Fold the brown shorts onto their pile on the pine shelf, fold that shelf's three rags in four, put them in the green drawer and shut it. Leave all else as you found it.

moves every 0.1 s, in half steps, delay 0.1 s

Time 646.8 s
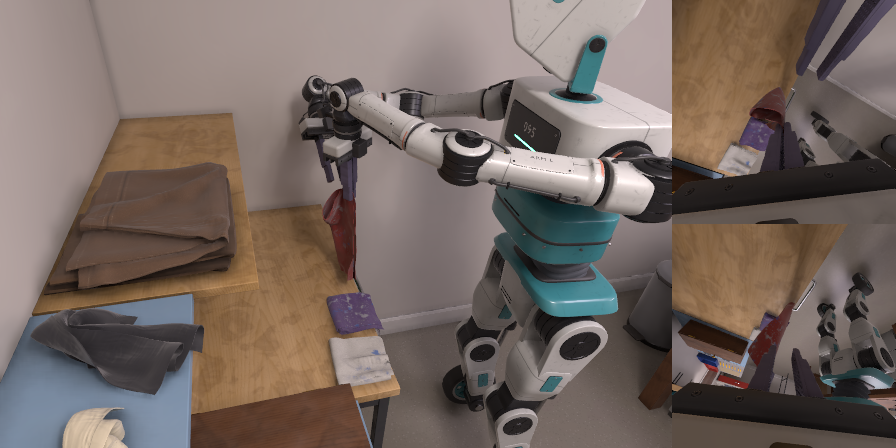C534 R505639514526574438586512550029e560605569 L513637487506600506568492573003e561580431

R500494500 L501484487491526508500
R500494500 L502486486490526505500
R500494500 L502486483490524505500
R500496500 L502488483490524505500
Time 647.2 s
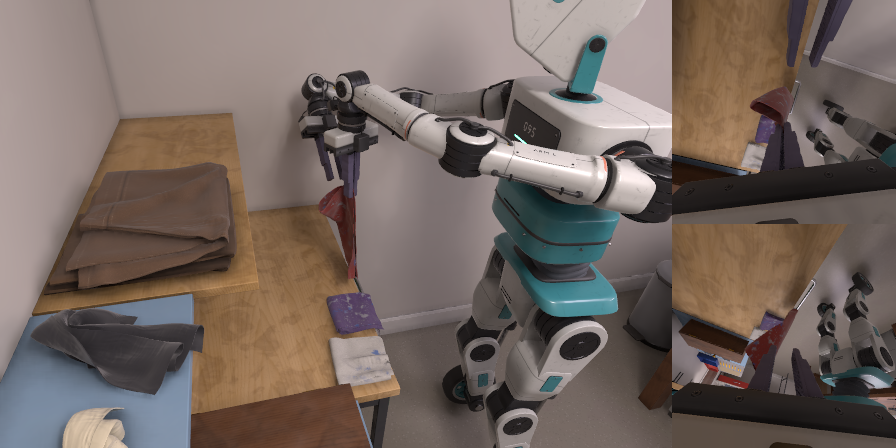C534 R505638513526574438586512550029e560604569 L513633484502600497581500559003e561577430

R498496499 L503488481490526505500
R497494500 L503488481490526505500
L503488481492524506500
R500496500 L504490480490524505500
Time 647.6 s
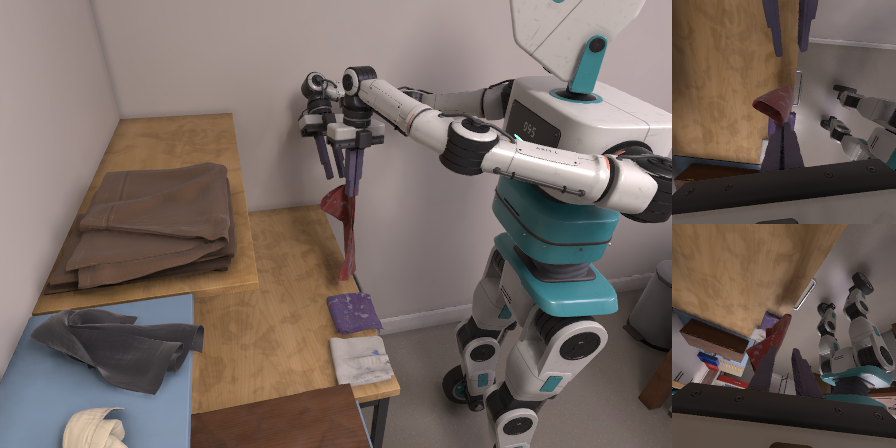C534 R505637514526574438586512550029e560604569 L514631480496599490591508542003e561575426

L504492480490524505500
R500496500 L504492483490524505500
L502494489495514503500
hold
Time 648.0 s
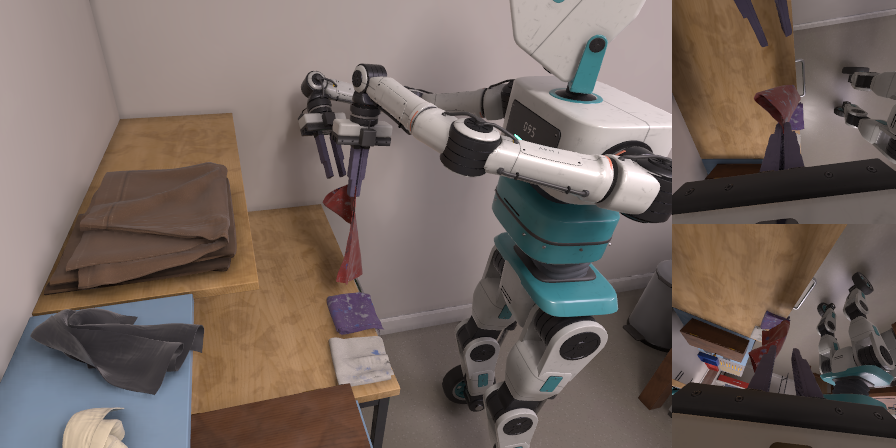C534 R505636513526574438586512550029e560604569 L515629476490598485596514524003e560574422

hold
hold
hold
hold
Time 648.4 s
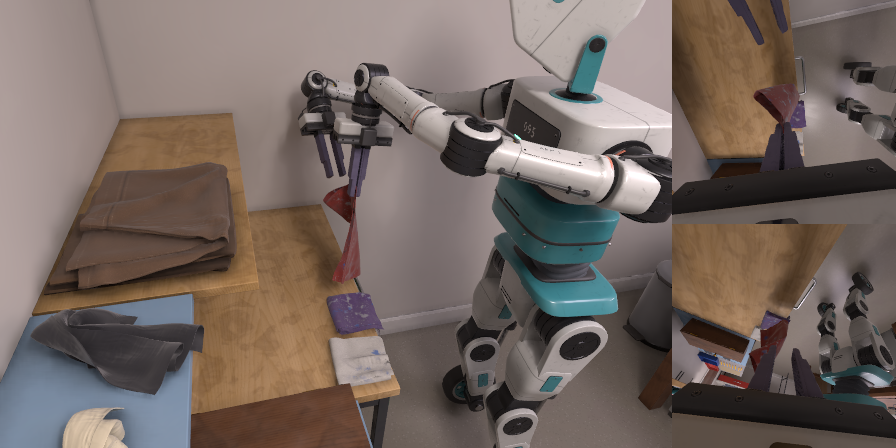C534 R505636513526574438586512550029e559604569 L515629476490598485596514524003e560574422

hold
hold
hold
hold
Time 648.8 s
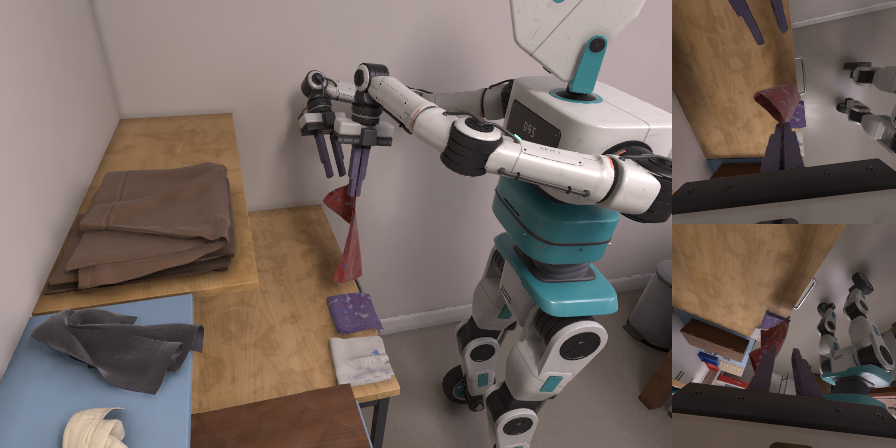C534 R505636513526574438586512550029e560604569 L515629476490598485596514524003e560574422

hold
hold
hold
hold
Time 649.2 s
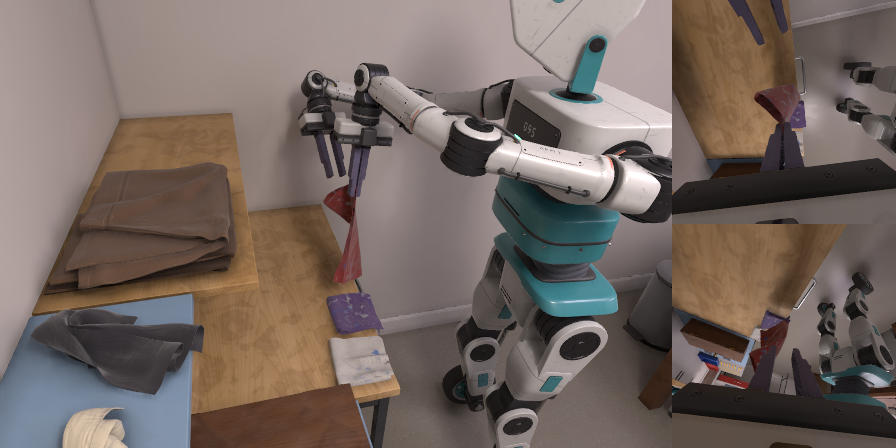C534 R505636513526574438586512550029e560604569 L515629476490598485596514524003e560574422

hold
hold
hold
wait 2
R500500497500502497503 L500502500500508500500
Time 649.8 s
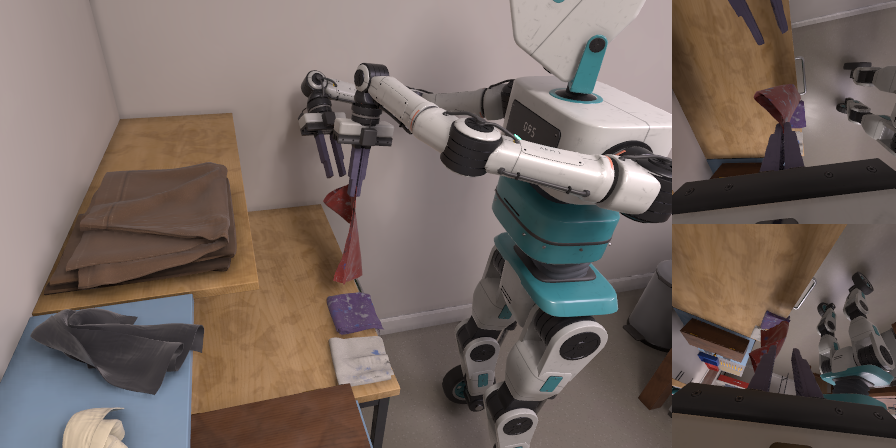C534 R505636513526574438586512550029e560604569 L515629476490598485596514524003e560574422

R501498496500504494500 L497502500500514500500
R502498494501506493500 L496502499500518500500
R502496491501506493503 L496502499500520500500
R502496491501506493500 L497504500500522500500
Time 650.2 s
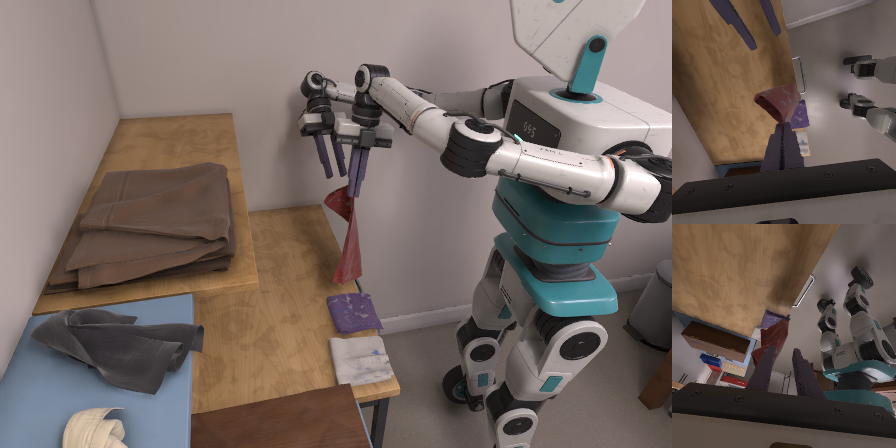C534 R505636512527573437588508546033e559604568 L514629476488598486598514512003e560574421

R502496491502506491500 L496504502500524500500
R504498490501508490500 L494504500500526500500
R504498490501508490503 L496504499500528500500
R504496490501508490500 L496504499500530500500
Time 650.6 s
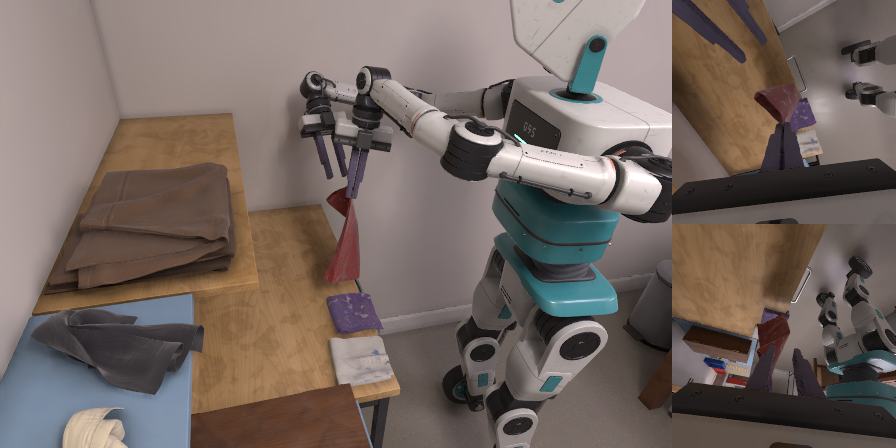C534 R506635510528572436591502542036e559604568 L513630476486598489599514495003e560574419

R504494490502508489500 L494504500500530500500
R504496490502510489500 L494506500500530500500
R505496488502510489503 L494506500500530500500
R505496488502508489500 L494504500500530500500
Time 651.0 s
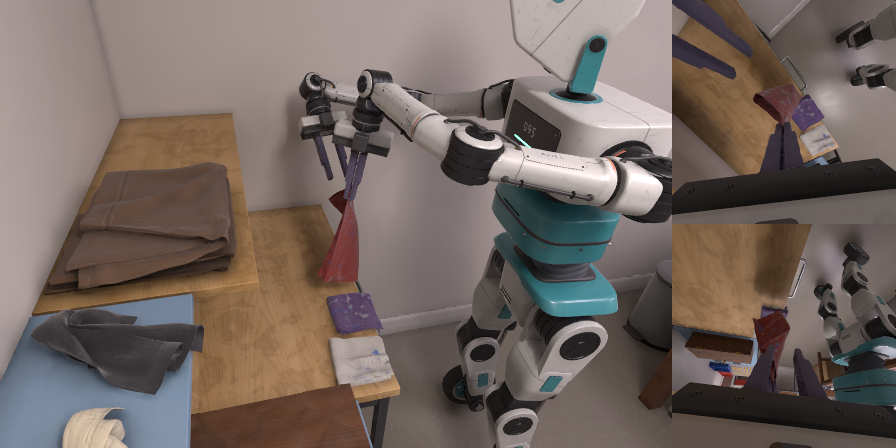C534 R507634508530570435593493536039e558604567 L512631476483598492595514472003e559575416

R504496490502508489500 L494504500500530500500
R504496490499510489500 L494504500500530500500
R504496490499510489503 L494504500500530500500
R504496490501508490500 L496504502500530500500
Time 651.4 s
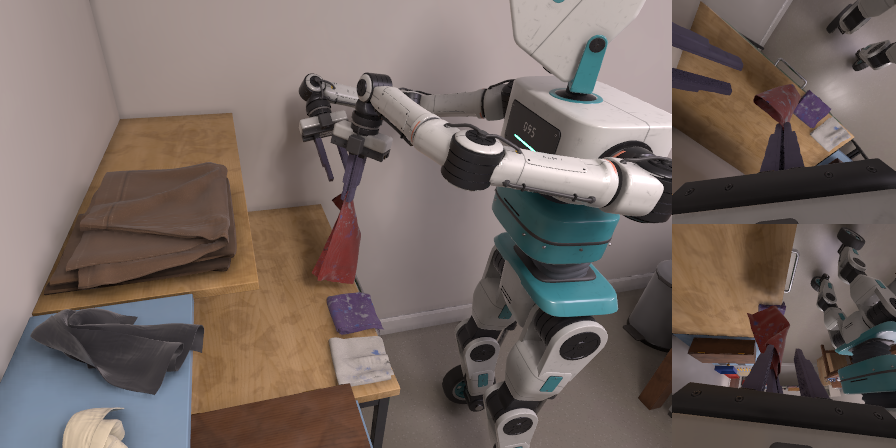C534 R508633505531567433595484528042e558604566 L511632476482598497585514449003e559576413

R502496489501508490500 L497504500500528500500
R502496489501508490500 L496504499500526500500
R502496491502508491500 L496504499500524500500
R504496493502506491500 L496504502500524500500
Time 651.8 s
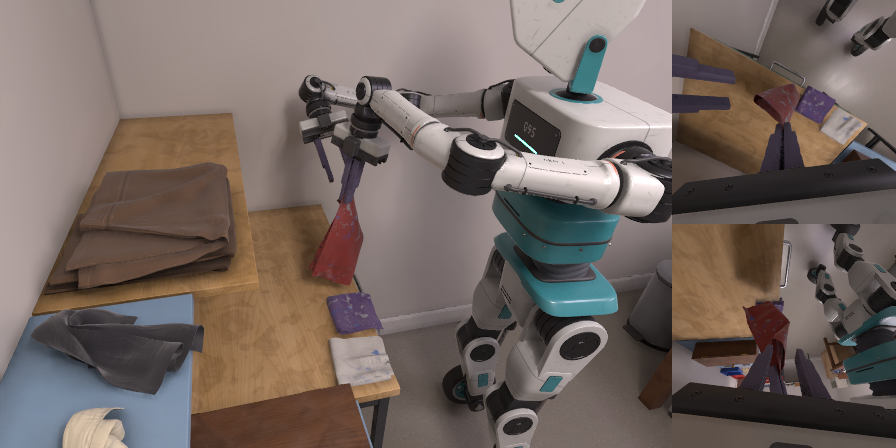C534 R508632503532566432595477522042e558605566 L510633476482598500572514432003e559577411

R504496493501506493503 L499502502500522500500
R501498493501506493500 L497502500500518500500
R501498496501504493500 L497502500500514500500
L500502500500508500500
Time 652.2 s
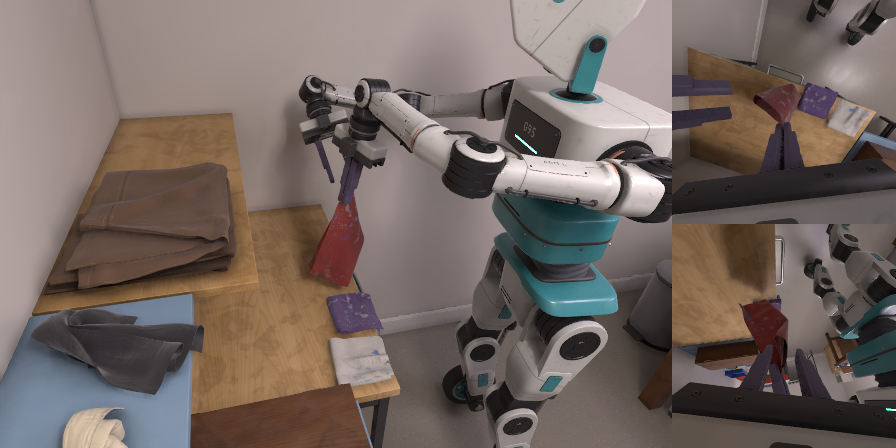C534 R509631502533565431594471518045e558605565 L509634476482598503562514423003e559577410

R501500498
hold
hold
hold
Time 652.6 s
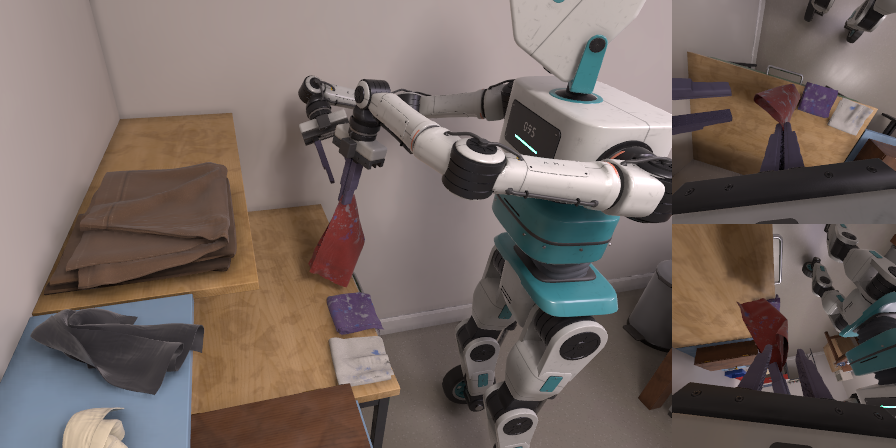C534 R509631501533565431594471518045e558605565 L509634476482598503561514422003e559577409

hold
hold
hold
hold
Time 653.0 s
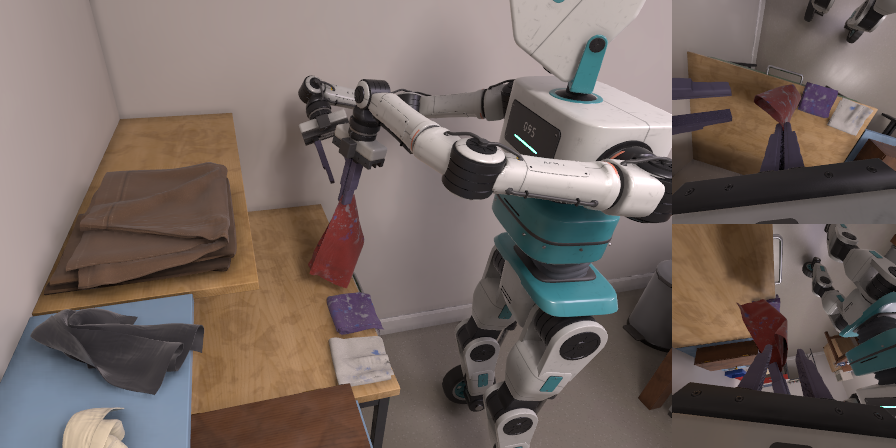C534 R509631501533565431594471518045e558605565 L509634476482598503561514422003e559577409

hold
hold
hold
hold
hold
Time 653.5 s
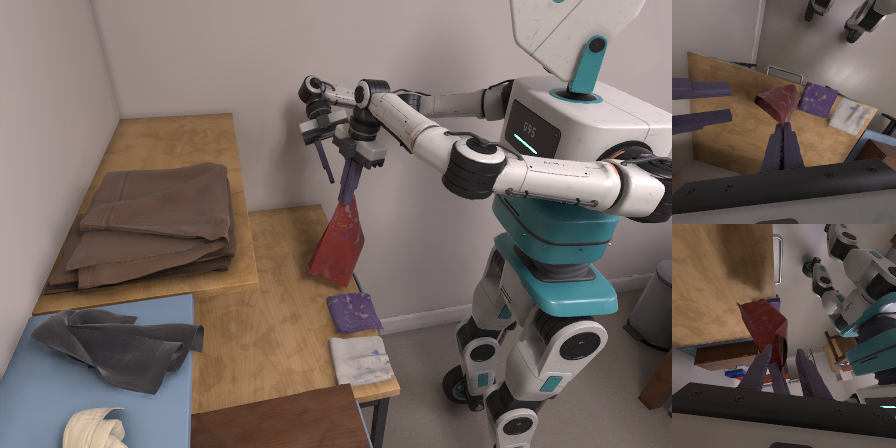C534 R509631501533565431594471518045e558605565 L509634476482598503561514422003e559577409

hold
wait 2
R500504497493500502500
R500508494488498505500
R502512491485498508500
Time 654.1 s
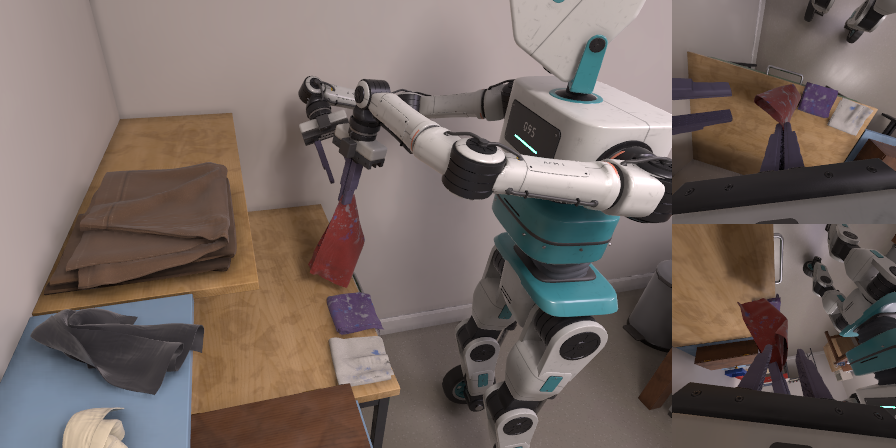C534 R509632501533563429594472519045e558606566 L509634476482598503561514422003e559577409

R505514488483498507500
R506514487485496505500
R506514484485496505500
R506516481485498505500
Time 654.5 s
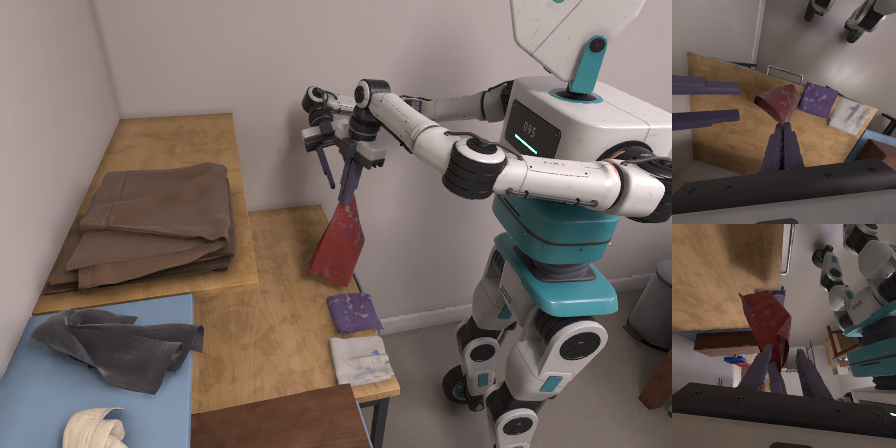C534 R510635498532556423595480524045e561611567 L509634476482598503561514422003e559577409

R507516480486498507500
R510518477490498505500
R509520471496500502497
R513522464
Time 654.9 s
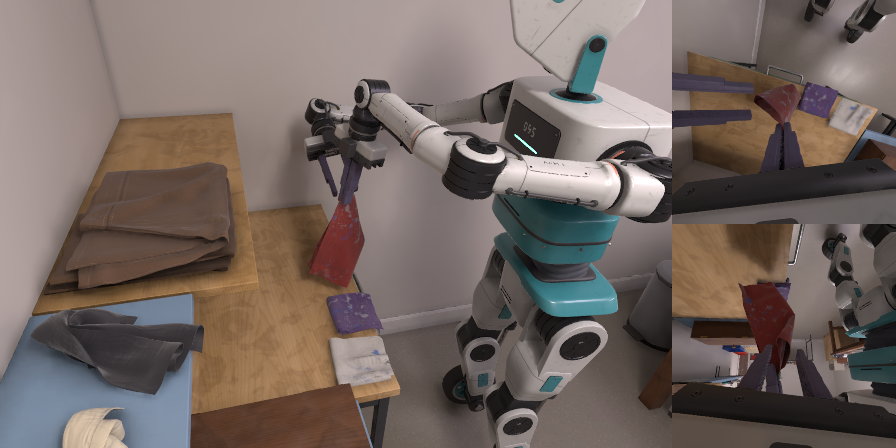C534 R512639493531550419595486527045e563616567 L509634476482598503561514422003e559577409

R516522461
R511516475
hold
R500500500
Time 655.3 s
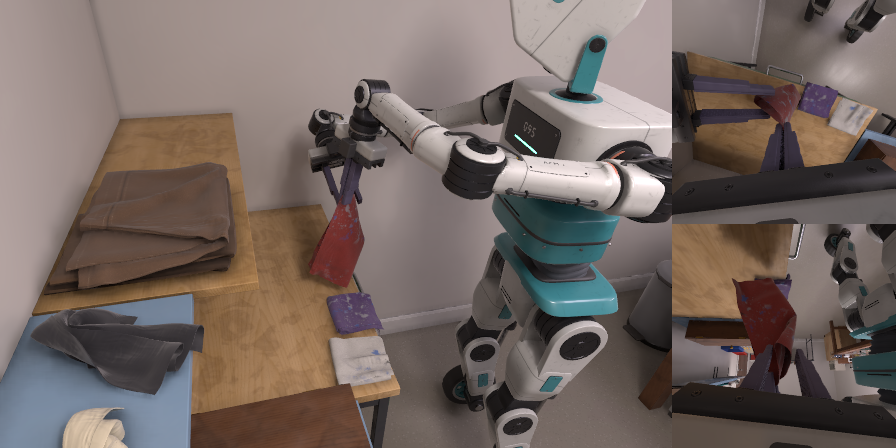C534 R514643487530550419595486527042e564619566 L509634476482598503561514422003e559577409

hold
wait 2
R501502498500500500490
R501504498500500500480
hold
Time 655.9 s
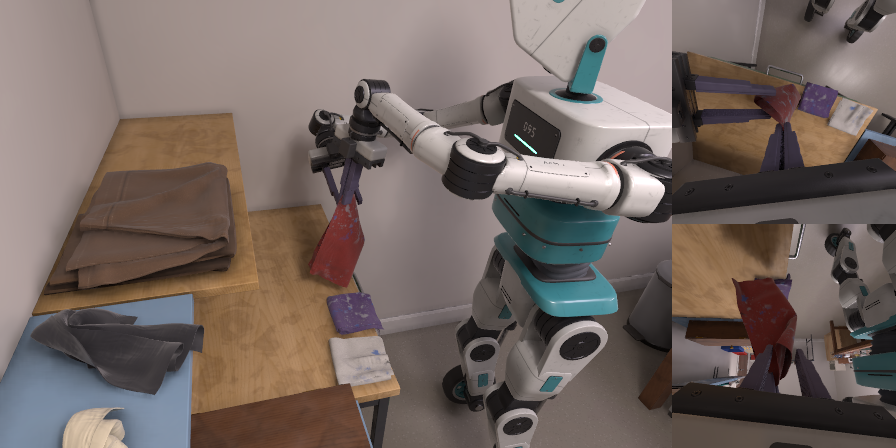C534 R514643487530550419595486527034e564619566 L509634476482598503561514422003e559577409

hold
hold
R500500500500500500490
hold
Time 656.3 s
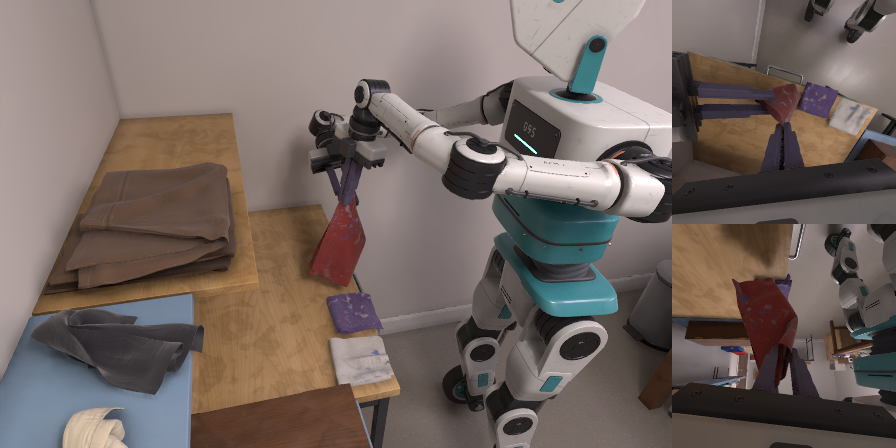C534 R514643487530550419595486527012e564619566 L509634476482598503561514422003e559577409

hold
hold
R500500500500500500496
hold
R500500500500500500497
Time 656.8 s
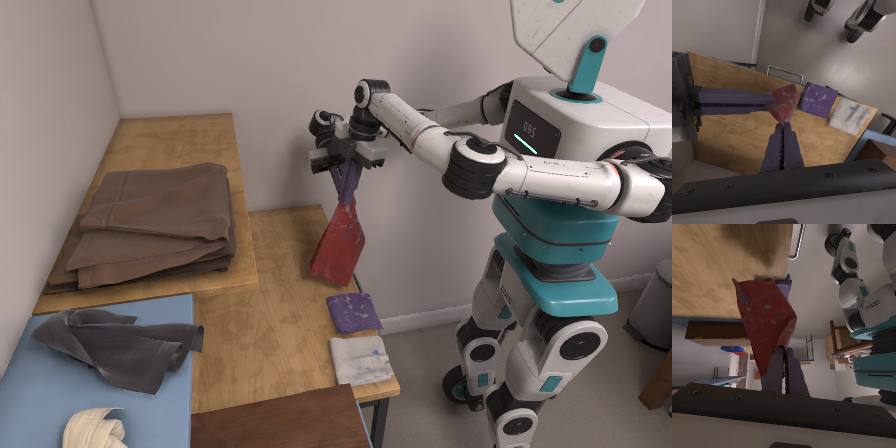C534 R514643487530550419595486527005e564619566 L509634476482598503561514422003e559577409

hold
hold
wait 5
R500498500503500503500 L500500500501496498500
R500496503505500504500 L502498501504492498500
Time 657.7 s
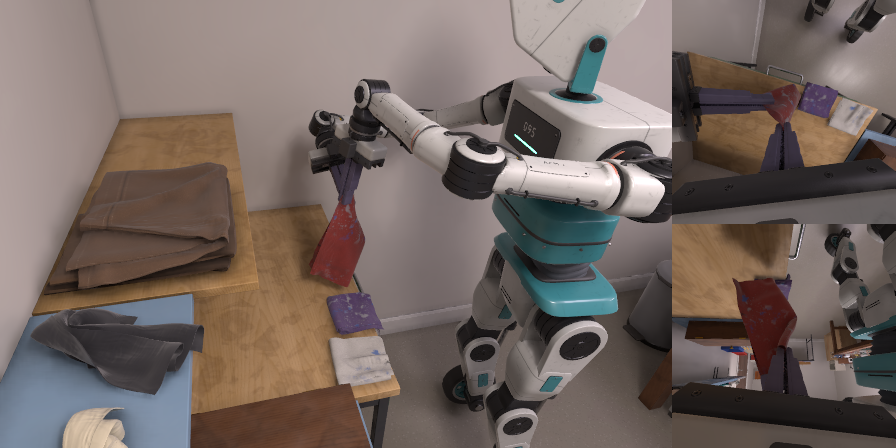C534 R514643487530551419595486527003e564619566 L509634476482598503562514423003e559577409

R499496504506500505500 L504498501507488498500
R498496506508500507500 L504498501507486498500
R499494507509500508500 L504498501505484497500
R499494507508502509500 L504498501505484497500
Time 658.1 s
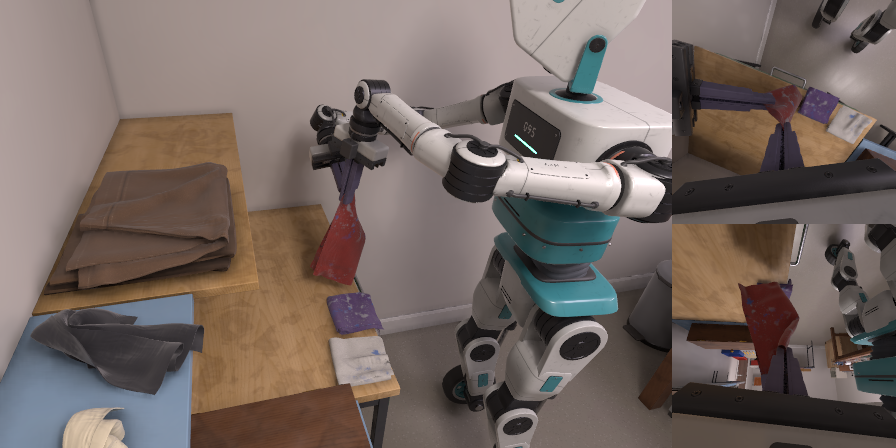C534 R514642488528557422596489526003e564617568 L510634476483598506570516431003e559578408

R499494507508502509500 L504500501507482498500
R499494507511500509500 L504500501508480497500
R498494509511500509500 L504498501508480497500
R499494507511502509500 L506498502508480497500
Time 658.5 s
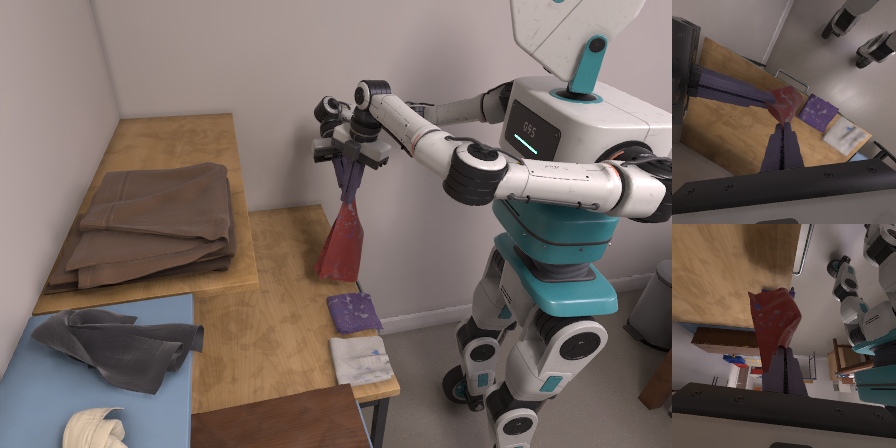C534 R514641490523564427597494525003e565615571 L511633477485598509580518443003e559579406

R499494507512502510500 L506500505508478497500
R498494509511502512500 L506500502508478497500
R499494510511500512500 L506502502508478497500
R499494510512500510500 L507502504510478498500
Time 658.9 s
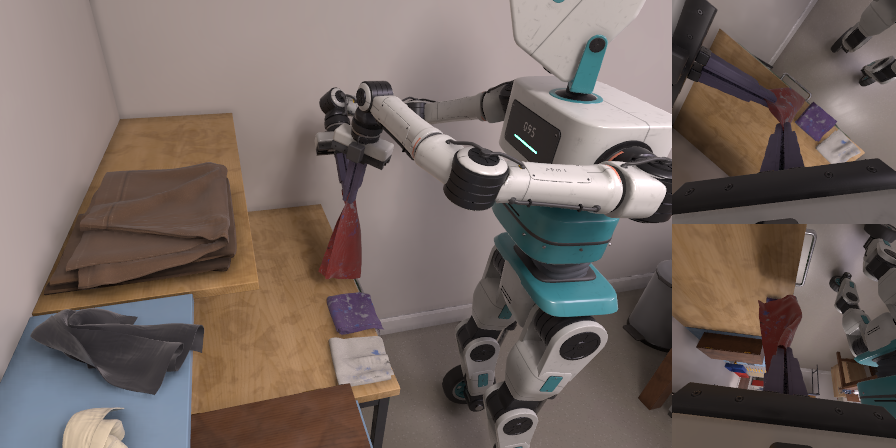C534 R513639492516572432597501523003e565612573 L512633477485598513589519458003e559580404

R498494509512502510500 L506502505510478498500
R499494507512502510500 L505502504510476495500
R501496508512500510500 L506504502510476495500
R498498509512500510500 L507504504508478497500
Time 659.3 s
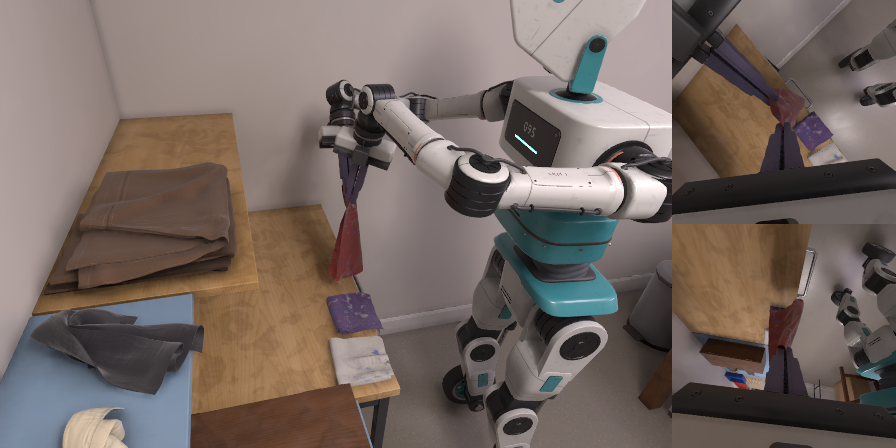C534 R513638493509579439597506523003e566609575 L514634478485597518595519476003e559581401

R498496509512502510500 L506504505508478497500
R498496509511502512500 L506504505508478497500
R499498507511500512500 L505504504508478497500
R499498507511500509500 L505504504508478497500
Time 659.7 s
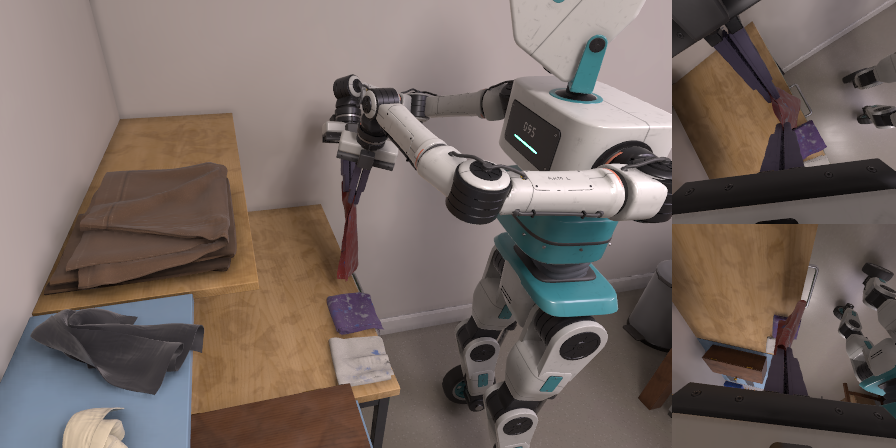C534 R513638495501584446597513523003e566607576 L515635479484596521598517494003e559583399

R499498507511502509500 L506506505510480498500
R499498507511502509500 L506506505508482497500
R499498507511500509500 L505506504508482497500
R499498507509500508500 L505506504507482498500
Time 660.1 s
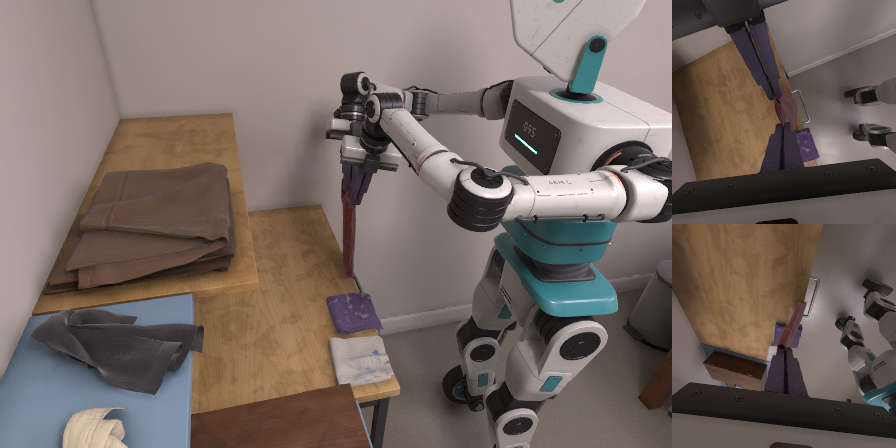C534 R513637497495588454596518523003e566606577 L516636480483595525598515509003e559585397

R500500506508502507500 L505506504505484497500
R500500506508502507500 L503504503505486497500
R499500504508500507500 L503504503504488498500
R499498502506500505500 L503504503504488498500
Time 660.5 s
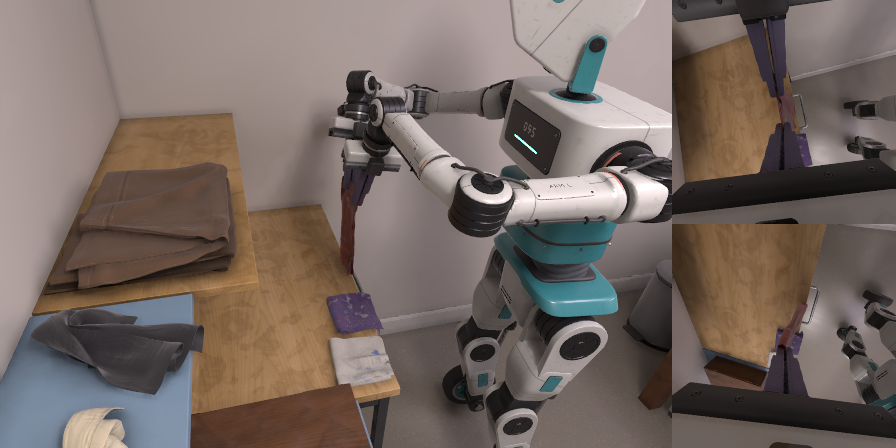C534 R512637498490591459595521523003e566604578 L517637481482595527597513521003e560586395

hold
R500500500
hold
hold
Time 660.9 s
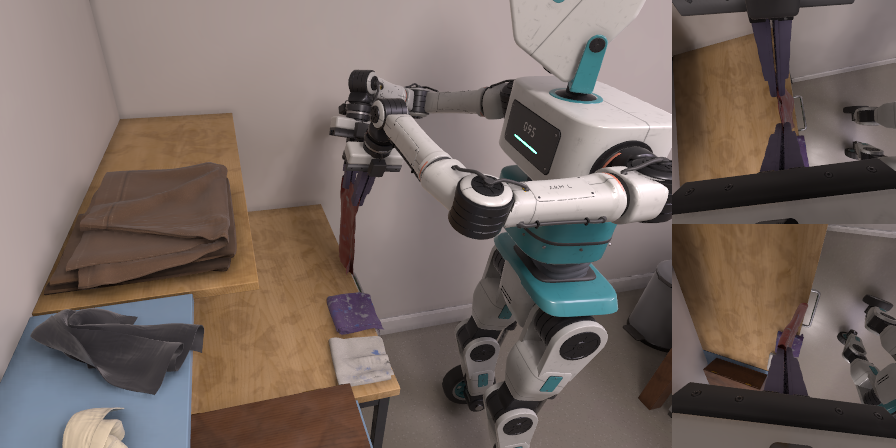C534 R512637498489591460595522524003e566604577 L517638481482594527596512524003e560587395

hold
hold
hold
hold
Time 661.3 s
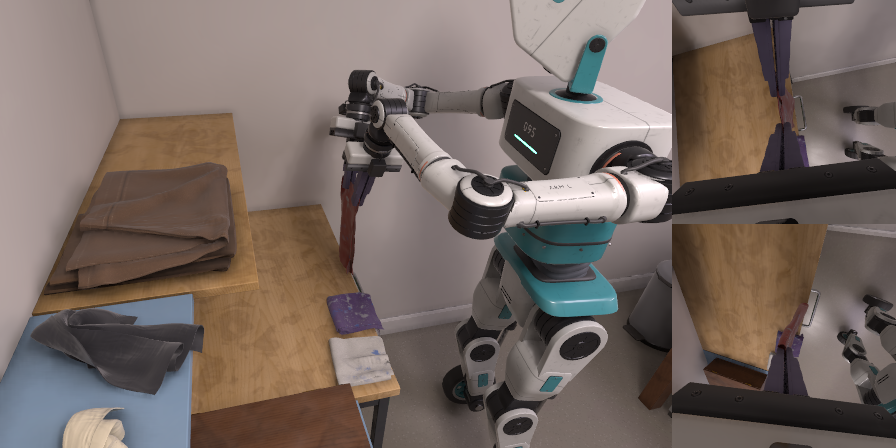C534 R512637498489591460595522524003e566604577 L517638481482594527596512524003e560587395

hold
hold
R515500507500500503500 L516502506
R529502515 L531502513500500503500
R535504517499500502500 L535502515
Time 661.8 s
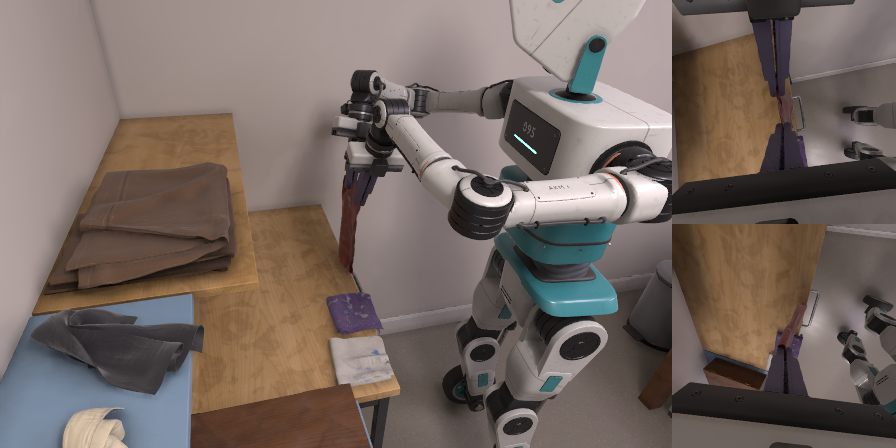C534 R516637500487591460594523523003e568604580 L520638483481594527596513524003e560587395

R532504515499500502500 L532504512499500502500
R531510511 L530510508
R529514509 L529516506
R525522508 L526522507
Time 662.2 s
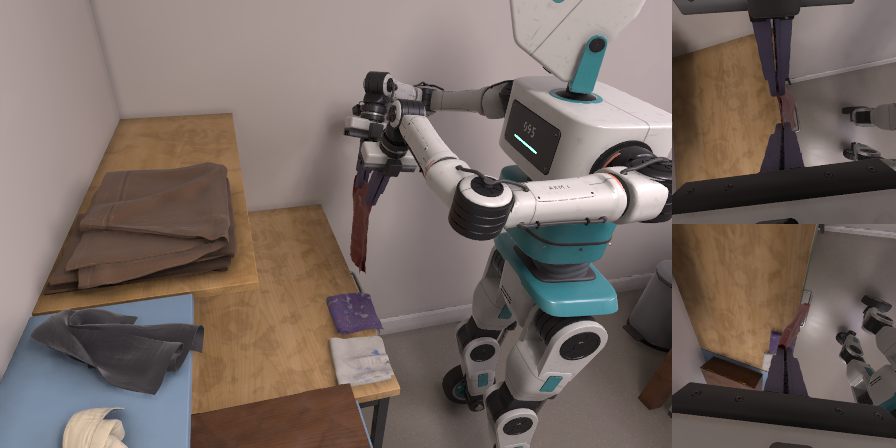C534 R523639502487591460594524523003e574605586 L527640485480594527596514524003e560588395

R522528506 L523528504
R515532505 L514532502
R506532502 L506532500
R499534502 L500532500
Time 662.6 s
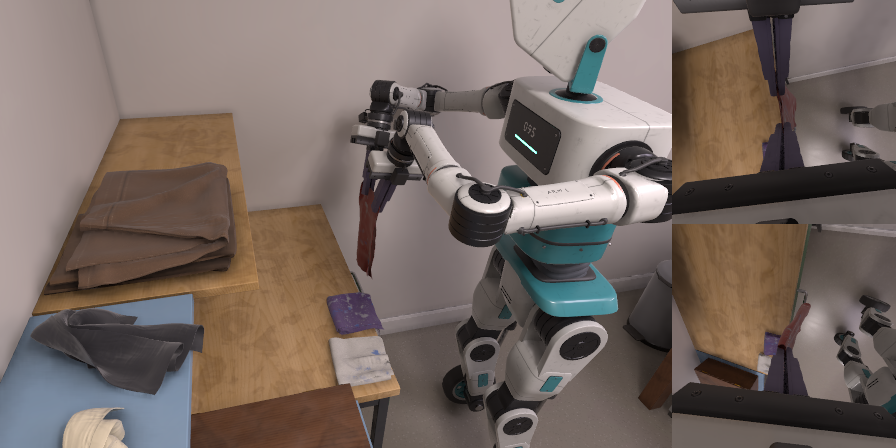C534 R526646503487591460594524523003e577607588 L531646486480594527596514524003e560591394

R494534500 L496534499
R493536499 L494536498
R491534498 L490534496
R493522499 L493522496
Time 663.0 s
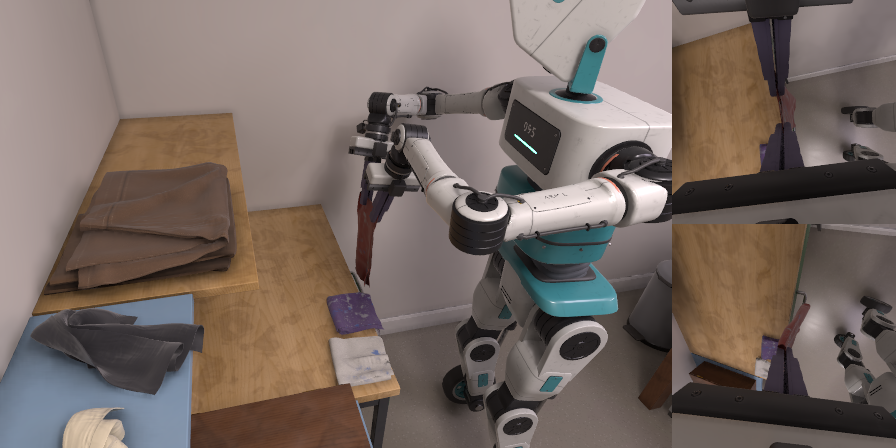C534 R525654503487591460594524523003e578610588 L529654485480594527596514524003e560595394

R494506500 L496508499
R486502498 L485502495
R471506494500500503500 L473504492500500503500
R464508493 L464508490
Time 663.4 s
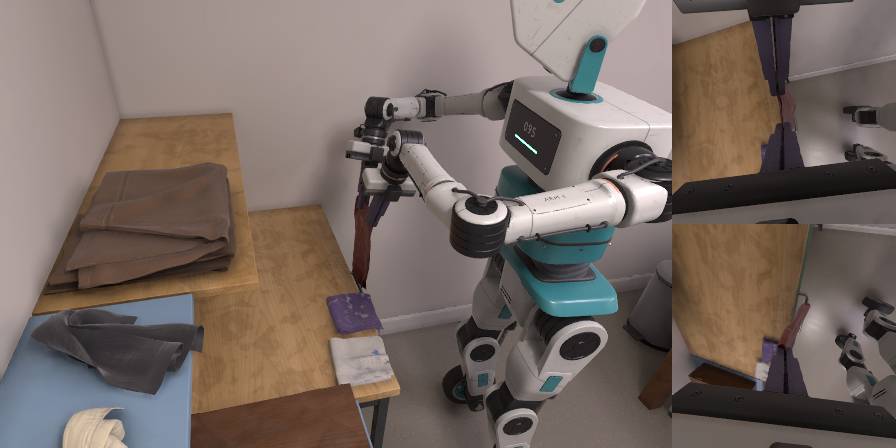C534 R521655502487590459594524523003e577611586 L526656485479594527596514523003e561596394

R464506493500500503500 L464508490499498502500
R464504493 L465506491499498502500
R464504493500500503500 L465504491500500503500
R463504491 L464504490500500503500
